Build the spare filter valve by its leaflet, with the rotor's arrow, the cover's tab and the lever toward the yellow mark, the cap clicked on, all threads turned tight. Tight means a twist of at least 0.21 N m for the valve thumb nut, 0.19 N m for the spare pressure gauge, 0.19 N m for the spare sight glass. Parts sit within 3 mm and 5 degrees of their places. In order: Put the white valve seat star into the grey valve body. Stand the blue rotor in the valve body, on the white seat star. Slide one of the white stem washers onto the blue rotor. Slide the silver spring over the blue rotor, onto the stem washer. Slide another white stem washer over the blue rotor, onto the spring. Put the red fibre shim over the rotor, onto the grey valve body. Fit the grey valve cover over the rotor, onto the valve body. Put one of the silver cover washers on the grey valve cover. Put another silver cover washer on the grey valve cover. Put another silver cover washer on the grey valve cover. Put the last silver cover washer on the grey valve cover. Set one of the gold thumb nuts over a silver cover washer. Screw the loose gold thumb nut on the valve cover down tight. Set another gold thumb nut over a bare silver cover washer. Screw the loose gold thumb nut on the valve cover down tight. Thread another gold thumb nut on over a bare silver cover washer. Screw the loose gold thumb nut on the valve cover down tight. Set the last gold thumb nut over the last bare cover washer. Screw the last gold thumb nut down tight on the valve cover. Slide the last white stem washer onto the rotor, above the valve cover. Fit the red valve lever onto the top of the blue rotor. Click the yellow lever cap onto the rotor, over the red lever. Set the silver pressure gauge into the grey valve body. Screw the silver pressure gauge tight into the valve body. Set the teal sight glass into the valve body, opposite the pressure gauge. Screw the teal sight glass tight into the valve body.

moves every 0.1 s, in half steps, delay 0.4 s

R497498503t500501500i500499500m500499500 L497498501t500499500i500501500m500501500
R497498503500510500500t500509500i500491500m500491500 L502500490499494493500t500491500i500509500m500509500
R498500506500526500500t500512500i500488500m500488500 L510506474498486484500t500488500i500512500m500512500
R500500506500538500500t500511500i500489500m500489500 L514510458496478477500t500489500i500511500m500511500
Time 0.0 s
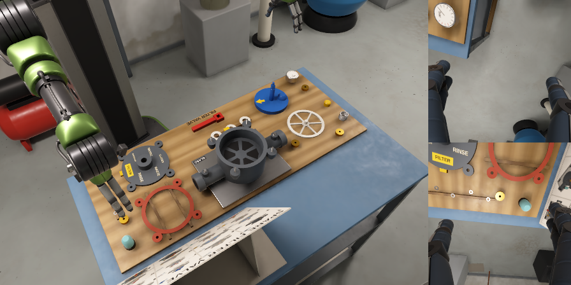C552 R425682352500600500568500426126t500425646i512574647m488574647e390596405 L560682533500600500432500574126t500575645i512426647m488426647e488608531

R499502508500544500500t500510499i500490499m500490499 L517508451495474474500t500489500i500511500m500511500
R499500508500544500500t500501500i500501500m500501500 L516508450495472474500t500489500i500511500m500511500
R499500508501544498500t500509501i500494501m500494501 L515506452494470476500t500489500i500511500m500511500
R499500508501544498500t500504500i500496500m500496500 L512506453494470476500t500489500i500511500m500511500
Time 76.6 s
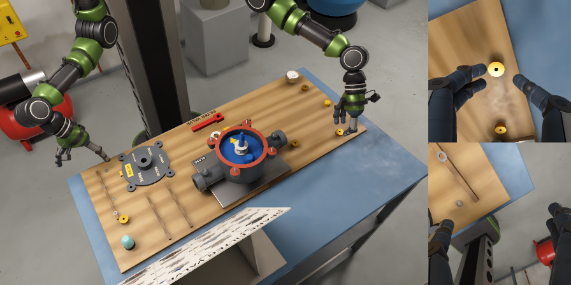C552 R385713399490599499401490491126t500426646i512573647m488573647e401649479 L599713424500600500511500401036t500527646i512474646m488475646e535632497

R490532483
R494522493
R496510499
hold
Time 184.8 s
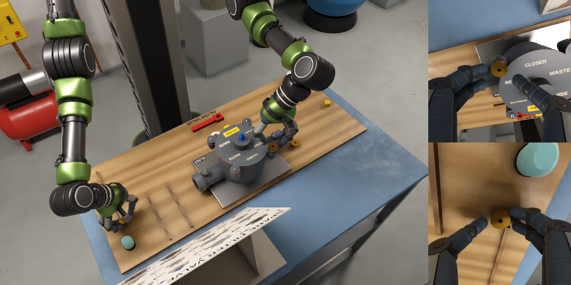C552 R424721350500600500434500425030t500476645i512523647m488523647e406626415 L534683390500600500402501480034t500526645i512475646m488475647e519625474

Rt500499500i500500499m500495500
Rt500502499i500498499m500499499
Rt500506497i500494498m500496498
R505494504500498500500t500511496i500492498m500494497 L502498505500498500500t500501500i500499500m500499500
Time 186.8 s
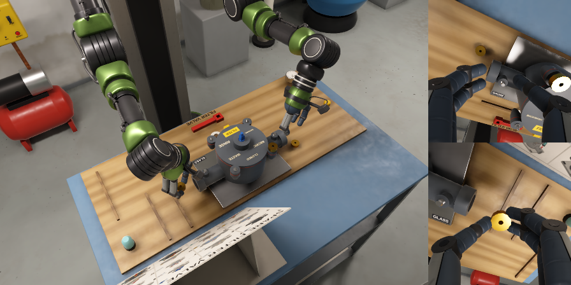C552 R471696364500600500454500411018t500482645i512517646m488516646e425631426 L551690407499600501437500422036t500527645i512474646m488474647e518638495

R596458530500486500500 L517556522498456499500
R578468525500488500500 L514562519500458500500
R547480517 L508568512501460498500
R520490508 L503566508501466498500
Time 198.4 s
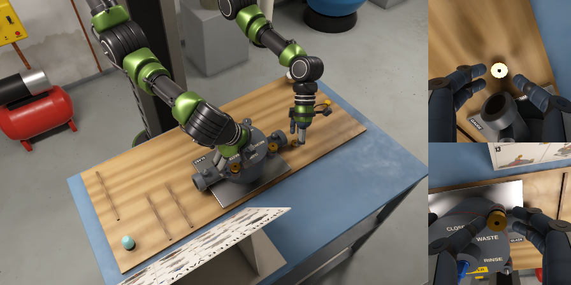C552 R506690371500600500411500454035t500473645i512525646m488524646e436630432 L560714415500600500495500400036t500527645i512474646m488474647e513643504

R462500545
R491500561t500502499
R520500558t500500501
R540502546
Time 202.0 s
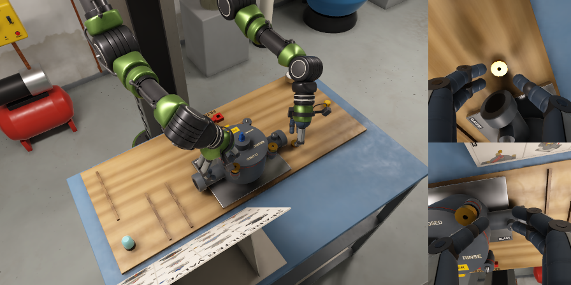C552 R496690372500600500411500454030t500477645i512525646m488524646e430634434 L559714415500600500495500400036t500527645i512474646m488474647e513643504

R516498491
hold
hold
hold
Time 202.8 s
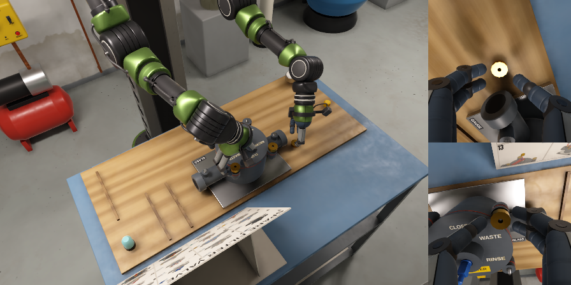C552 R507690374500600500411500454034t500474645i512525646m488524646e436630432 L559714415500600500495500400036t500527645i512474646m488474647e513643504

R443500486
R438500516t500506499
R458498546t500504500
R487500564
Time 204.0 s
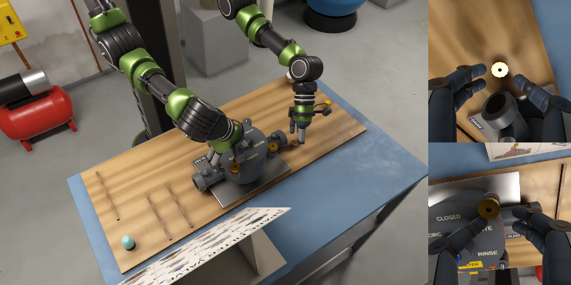C552 R503691376500600500411500454033t500474645i512525646m488524646e432634436 L559714415500600500495500400036t500527645i512474646m488474647e513643504

hold
R499498502500470500500
R499498502500440500500t500503500i500498500m500498500
R500498500500418500500t500501500i500499500m500499500
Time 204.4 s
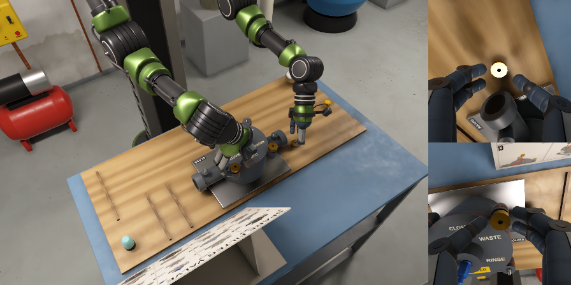C552 R507691373500600500411500454033t500474645i512525646m488524646e436630432 L559714415500600500495500400036t500527645i512474646m488474647e513643504

R499498502500414500500t500504499i500497499m500497499
R497496503500414500500t500499500i500500501m500500501
R496496505500418500500t500501500i500498500m500498500
R496498505503444499500t500503500
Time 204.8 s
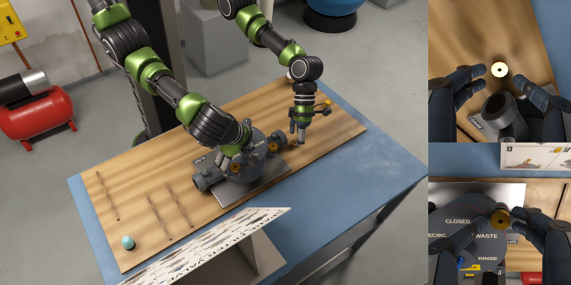C552 R507691373500600500424500435032t500475645i512524646m488524646e438628430 L559714415500600500495500400036t500527645i512474646m488474647e513643504

R499498504502472501500t500501500i500498500m500499500
Rt500504499i500496499m500496499
R497498501t500499500i500499500m500500501
hold
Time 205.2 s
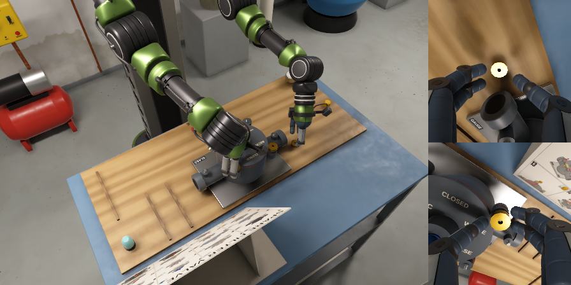C552 R507691373500600499467500406029t500476645i512523646m488522646e445619423 L559714415500600500495500400036t500527645i512474646m488474647e513643504

Rt500502501i500497501m500497501
Rm500494500
Ri500495500
Rt500502500i500500499m500494499
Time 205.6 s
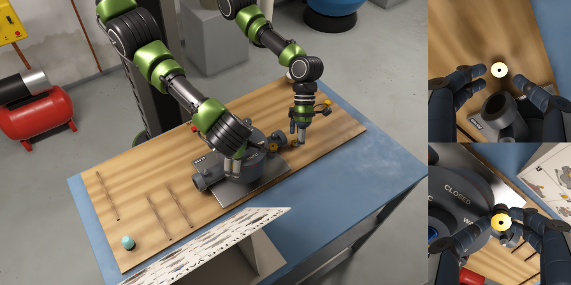C552 R507691373500600500474500403025t500479645i512520646m488521646e447615421 L559714415500600500495500400036t500527645i512474646m488474647e513643504

Rt500506498i500495498m500495498
Rt500516493i500487495m500488495
Rt500520491i500483494m500484494
Rm500485494
R497496503500508500500t500519491i500483494m500484493
R499496502500542500500t500522490i500482493m500482492
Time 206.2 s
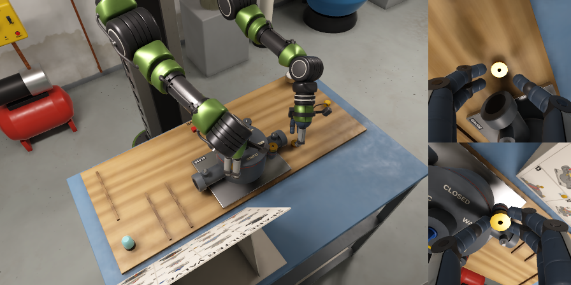C552 R507691373500600500474500404020t500481645i512518646m488517647e447615421 L559714415500600500495500400036t500527645i512474646m488474647e513643504

R499496502498582499500t500524488i500480492m500480491
R499496502499608497500t500525487i500479491m500479491
R497496501499618497500
R497496501501620498500
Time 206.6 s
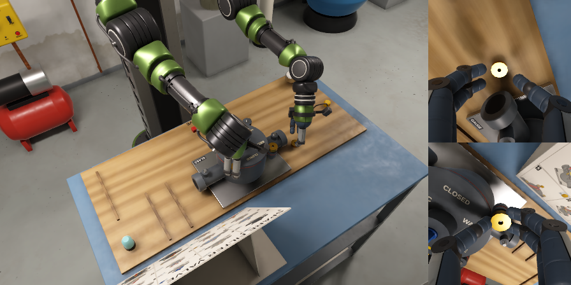C552 R507691373499600500470500404017t500482644i512517646m488516646e447615421 L559714415500600500495500400036t500527645i512474646m488474647e513643504

R498496499501622498500
R497496501499620497500
R497496501498620499500
R498496499498620499500
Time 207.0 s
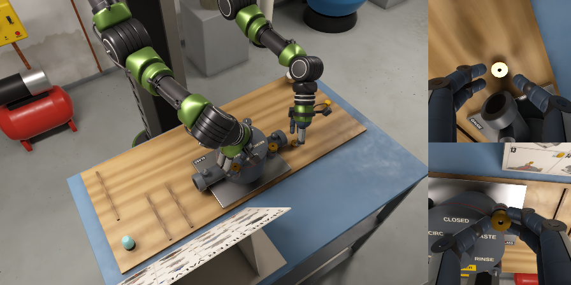C552 R507691373499600500418499442016t500483644i512517646m488515646e439627429 L559714415500600500495500400036t500527645i512474646m488474647e513643504

R497496497498614499500
R497496492496580499500i500477490m500487494
R496496494496542499500
Ri500479491m500483493
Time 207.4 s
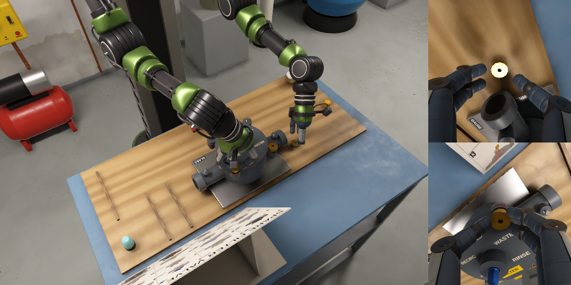C552 R507691374499600501401499513015t500482644i512517646m488512645e432635439 L560714415500600500495500400036t500527645i512474646m488474647e513643504

hold
hold
Rt500519492i500484494m500486494
R496496500t500507498i500494498m500495498
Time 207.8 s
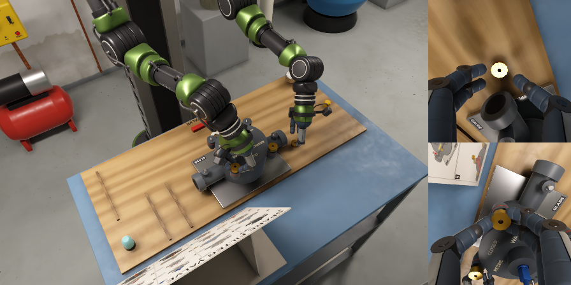C552 R507691373501600500416500555015t500483644i512516646m488514646e431638444 L560714415500600500495500400036t500527645i512474646m488474647e513643504

Rt500499500i500501500m500501500
R496496500500492500500t500498500i500502500m500502500
R497498501499454502500t500497500i500503500m500503500
R497498501499414502500t500497500i500503500m500503500
R497498501500384500500
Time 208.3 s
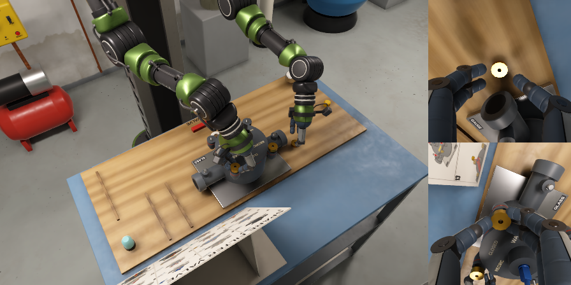C552 R507691373501600500417501555017t500482644i512517646m488515646e431638445 L559714415500600500495500400036t500527645i512474646m488474647e513643504

R499498502501374498500
R499498502503372499500t500500499
R500498504503380499500t500498501m500502500
R499498504503416499500t500500501
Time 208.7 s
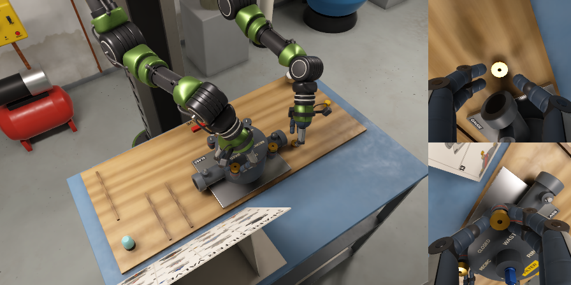C552 R507690373499600499403499525024t500478644i512520647m488519646e431637443 L559714415500600500495500400036t500527645i512474646m488474647e513643504

Rm500502500
hold
R497498503500498500500
hold
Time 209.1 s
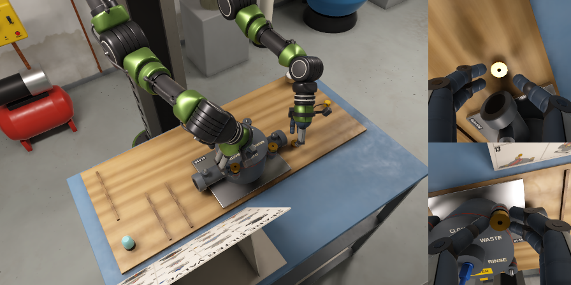C552 R507691373500600499413500451027t500477645i512521647m488520646e436631433 L559714415500600500495500400036t500527645i512474646m488474647e513643504

Rt500504500i500496500m500496500
Ri500495500
Rt500504500i500495500m500496500
R499498502t500499500i500498500m500496500
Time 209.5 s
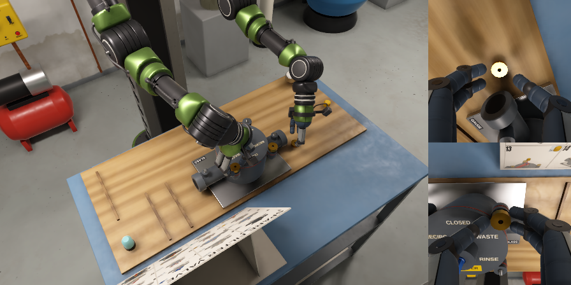C552 R507691373500600500419500442027t500477645i512521647m488521646e438628430 L559714415500600500495500400036t500527645i512474646m488474647e513643504

Rt500501500m500499500
Rt500511496i500491497m500492498
Rt500522490i500483493m500485494
Rt500528486i500477490m500479491
R499498502500508500500
R498498499500544500500
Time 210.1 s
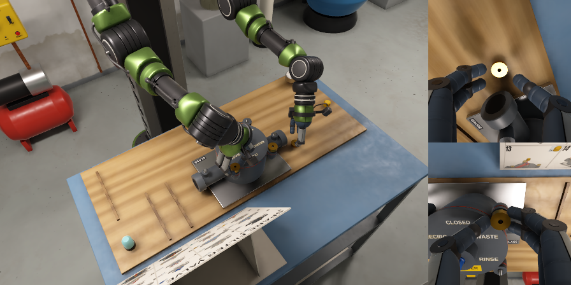C552 R507691373500600500419500442022t500479646i512518647m488518647e438628430 L559714415500600500495500400036t500527645i512474646m488474647e513643504

R498498499500588500500t500523489i500479491m500482492
R498498499500616500500t500524488m500480491
R497496501499618497500t500525488m500479491
R499496504499584497500
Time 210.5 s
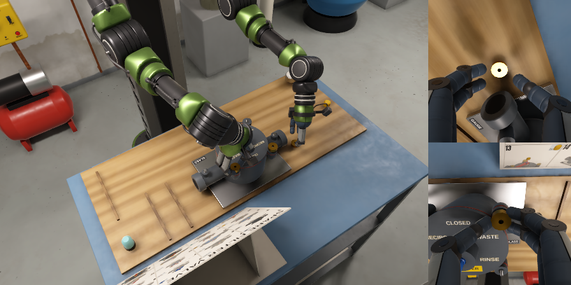C552 R507691374500600500417500445017t500482644i512517646m488516646e438628430 L559714415500600500495500400036t500527645i512474646m488474647e513643504

Ri500484493m500477490
hold
hold
Ri500488494m500475489
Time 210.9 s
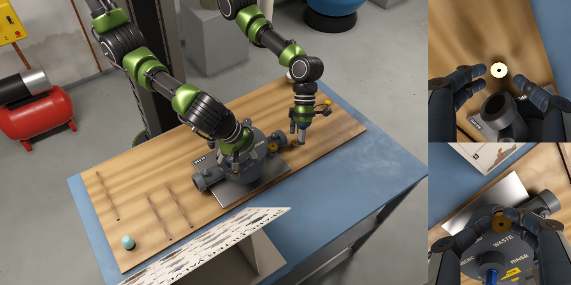C552 R507691372500600500400500507015t500483644i512513645m488518646e433635438 L560714415500600500495500400036t500527645i512474646m488474647e513643504

Rt500519492i500491496m500481492
R498496510t500507498i500497499m500493498
Rt500499500i500501500m500501500
R498496510t500498500i500502500m500502500
R498496510500492500500t500497500i500503500m500503500
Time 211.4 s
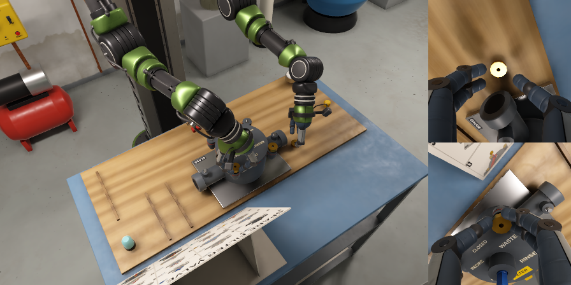C552 R507691372500600500402500518014t500483644i512511645m488518646e432636441 L559714415500600500495500400036t500527645i512474646m488474647e513643504

R498498510502456501500t500497500i500503500m500503500
R498498510502414501500i500503499
R499498508502384501500t500499499
R500498504501382498500t500502500i500499499m500499500
R499498502501418498500t500503500i500497499
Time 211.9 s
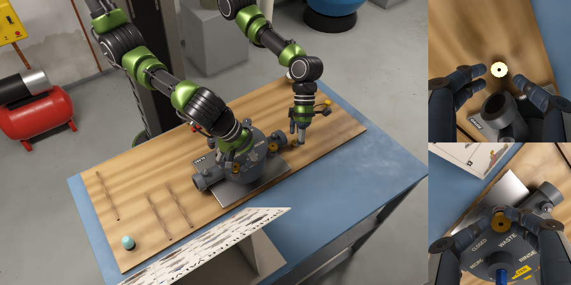C552 R507690372500600499401500515022t500479645i512514646m488521647e432636441 L559714415500600500495500400036t500527645i512474646m488474647e513643504

R499500502501458498500t500503500i500495499
Rt500499500i500500501m500498499
R499498504502498501500t500499500i500499500m500497499
hold
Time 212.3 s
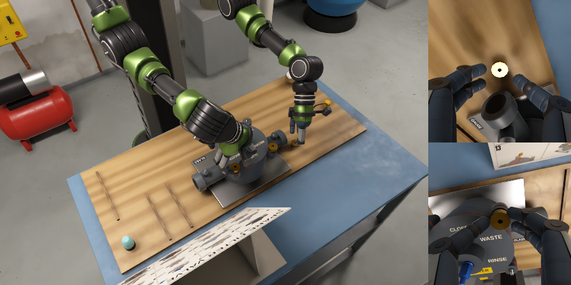C552 R507691373500600499413500451025t500479644i512518646m488523647e436631433 L559714415500600500495500400036t500527645i512474646m488474647e513643504

Rt500503499i500496499m500496499
Rt500511496i500490497m500491497
Rt500520492i500483494m500484495
Rt500521491i500481493m500484494
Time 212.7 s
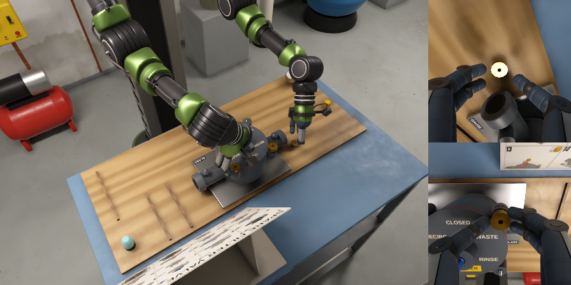C552 R507691373500600500419500442024t500479644i512519646m488520646e437628430 L559714415500600500495500400036t500527645i512474646m488474647e513643504

R499498502500508500500t500515494i500485494m500489496
R498498499500544500500t500517493i500483493m500487495
R498498499498588499500t500520491i500481492m500485494
R498498499498616499500t500522490i500480492m500482493
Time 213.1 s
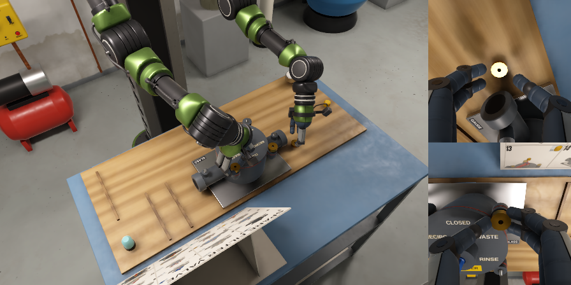C552 R507691373500600500419500442018t500482643i512517646m488516645e438628430 L559714415500600500495500400036t500527645i512474646m488474647e513643504

R497498503500618500500t500522489i500483493m500481492
R498496506499584497500i500486494m500480492
hold
hold
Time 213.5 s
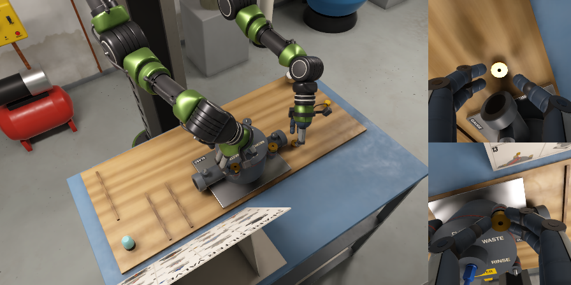C552 R507691373499600500404499472017t500482643i512514645m488518645e435631433 L560714415500600500495500400036t500527645i512474646m488474647e513643504

Ri500490495m500478491
hold
Rt500516493i500493497m500483493
Rt500506498i500498499m500494498
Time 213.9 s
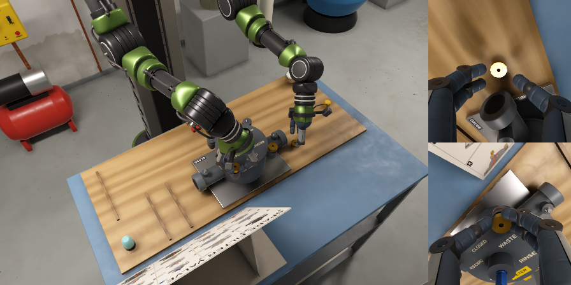C552 R507691372500600500402500517014t500483643i512510644m488518646e432636440 L559714415500600500495500400036t500527645i512474646m488474647e513643504

R498496510502500501500t500499500i500501500m500501500
Rt500498500i500502500m500502500
R498494510t500497500i500503500m500503500
R501480509t500498500i500503500m500503500
R501466509t500498500
R500456504i500500499
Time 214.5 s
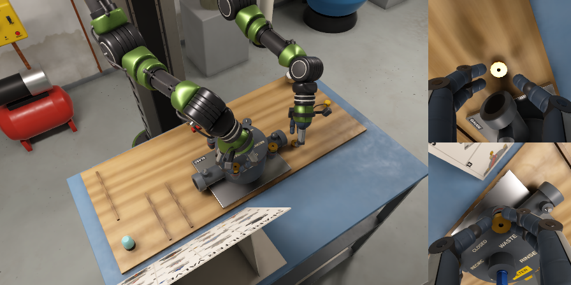C552 R507691372500600499402500518018t500481643i512512645m488520646e431636441 L559714415500600500495500400036t500527645i512474646m488474647e513643504

R499460502t500501500i500503500m500501500
R498474499t500499501i500507501m500501500
Rt500498501i500508501m500502500
Rt500497501i500506501
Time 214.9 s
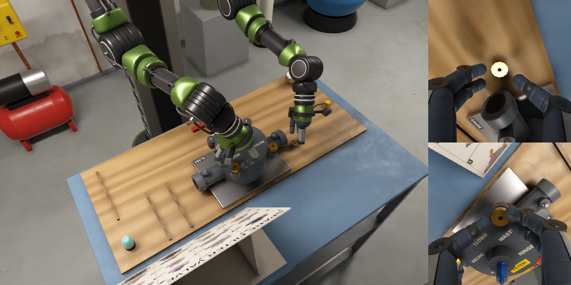C552 R507688373500600500402500518024t500478643i512516645m488523646e432636441 L559714415500600500495500400036t500527645i512474646m488474647e513643504

Rt500497501i500504501
hold
R499502502
R497528501t500502500i500498500m500498500
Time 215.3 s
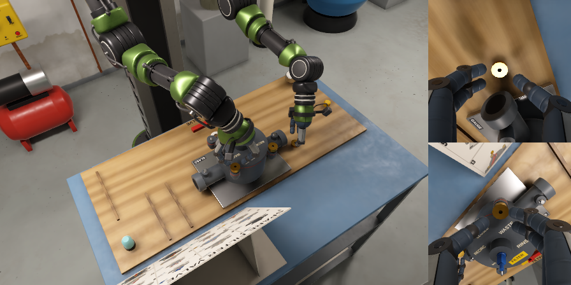C552 R507683373500600500402500518029t500477644i512522646m488524646e432636441 L559714415500600500495500400036t500527645i512474646m488474647e513643504

R497552501500494500500t500501500i500499500m500499500
R497546503500464500500t500503500i500497500m500498500
R499522504498430499500t500500501i500501500m500500501
R499504502499408497500i500501500
R499500504501398498500t500499500
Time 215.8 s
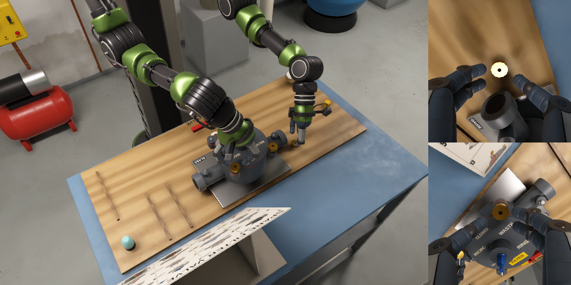C552 R507684373500600500402500518033t500475645i512524646m488525646e432636440 L559714415500600500495500400036t500527645i512474646m488474647e513643504

R497498503501396498500
R499496502500396500500
R499496502502398501500
R499496504502404501500m500499499
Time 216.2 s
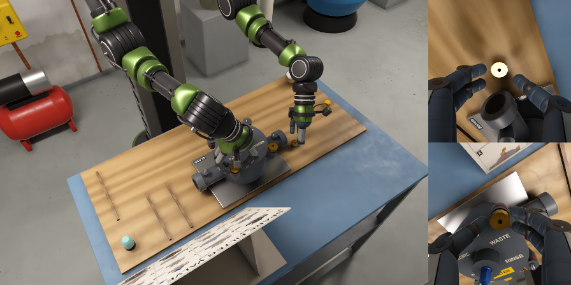C552 R507690373500600499400499491030t500476645i512523646m488524647e433634437 L559714415500600500495500400036t500527645i512474646m488474647e513643504

R499498504503434499500t500504499i500497499m500496499
R497498503500466500500t500502500i500498500m500498500
R497498503500490500500t500504499i500497499m500496499
Rt500499501i500499501m500500501
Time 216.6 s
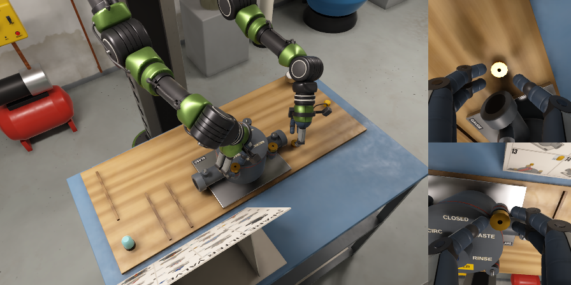C552 R507691373500600499432500427031t500476645i512524646m488524647e440625427 L559714415500600500495500400036t500527645i512474646m488474647e513643504

hold
Rt500503501i500497501m500496501
Rt500505500i500495500m500494500
Rt500505500i500494500m500493500
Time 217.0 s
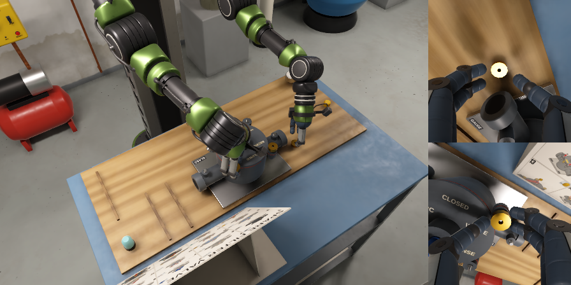C552 R507691374500600500457500410026t500478645i512522646m488521646e444620423 L559714415500600500495500400036t500527645i512474646m488474647e513643504

Rt500501500i500494500m500498499
Rt500506497i500495498m500494497
Rt500517492i500488495m500486494
Rt500527487i500481491m500479491
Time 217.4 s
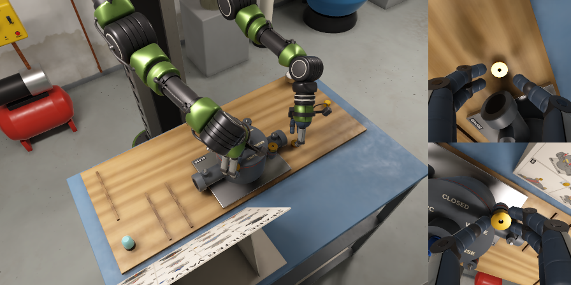C552 R507691374500600500457500410022t500480646i512519647m488519647e444620423 L559714415500600500495500400036t500527645i512474646m488474647e513643504

Rt500528486i500479491m500478491
R499496502500520500500t500526487i500479491
R500498500500556500500
R498498499500588500500
R497496501500602500500
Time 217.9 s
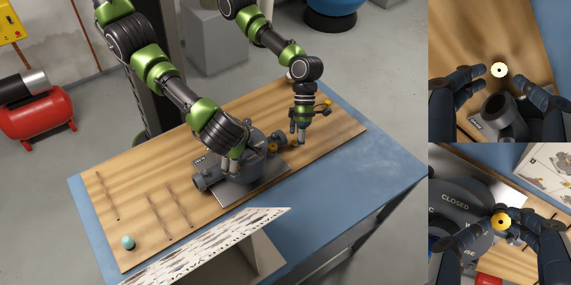C552 R507691374500600500457500410017t500482644i512517646m488516646e444620423 L559714415500600500495500400036t500527645i512474646m488474647e513643504

R497498501501606498500
R495498502501608498500i500482492m500477490
R495498502499590497500
R494498509501554498500i500487493m500474488
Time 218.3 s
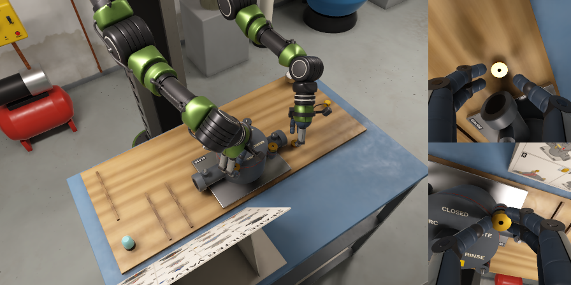C552 R507691373500600500433500426015t500483644i512515646m488516646e440624427 L559714415500600500495500400036t500527645i512474646m488474647e513643504

Ri500491495m500473488
R495498513500506500500
Ri500493497
hold
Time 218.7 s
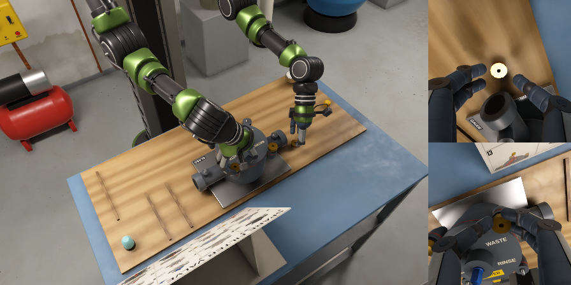C552 R507691372500600500404500474014t500484644i512510645m488518647e434633435 L560714415500600500495500400036t500527645i512474646m488474647e513643504

R495496513t500513495i500497498m500485495
Rt500499500i500500499m500499500
Rt500499500i500501500m500501500
Rt500498500i500502500m500502500
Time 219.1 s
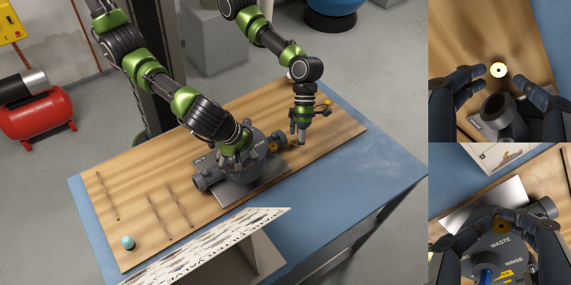C552 R507691372501600499401501488013t500484644i512508644m488519647e433634437 L559714415500600500495500400036t500527645i512474646m488474647e513643505

R497496514502484501500t500497500i500504500m500503500
R497498514501452503500t500495500i500511500m500504499
R495498513501426503500t500494500i500514501m500503499
R496498511500412500500t500497501i500514501m500501499
R499498504500408500500i500509501
R499498502502406501500i500502501
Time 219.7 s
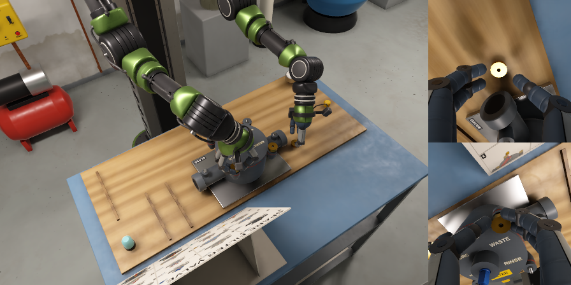C552 R507690372501600499401501483020t500480644i512511645m488522648e433634437 L559714415500600500495500400036t500527645i512474646m488474647e513643505

R499498502502424501500i500500501m500499500
R499500502503456499500t500507498i500494499m500494499
Rt500501500i500499500m500499500
Rt500507498i500494499m500494499
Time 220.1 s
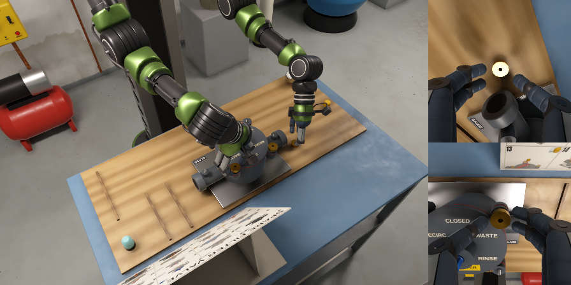C552 R507690374500600499424499434032t500476645i512526646m488524646e437628430 L559714416500600500495500400036t500527645i512474646m488474647e513643505

Rt500498501i500499501m500501501
Rt500503499i500497499m500497499
Rt500513496i500491497m500490497
Rt500524489i500482493m500481492
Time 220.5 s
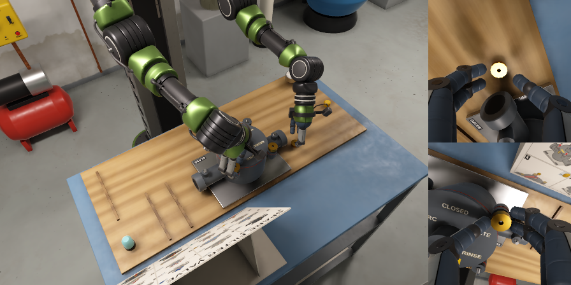C552 R507691373501600500445501417026t500479645i512523646m488521646e442622425 L560714415500600500495500400036t500527645i512474646m488474647e513643504

R497498501t500525488i500482493m500480492
R497498501500504500500i500482493m500480492
R497496501500528500500
R498496499500556500500
